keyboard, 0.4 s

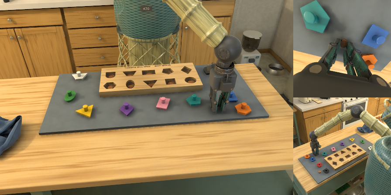R 254 610 760, 0 100 0, 100 0 10, 20. Base. Camera 645, -1 60 80, 100 2 0

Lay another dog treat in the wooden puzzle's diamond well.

> a9 r28 w25 q1 x1
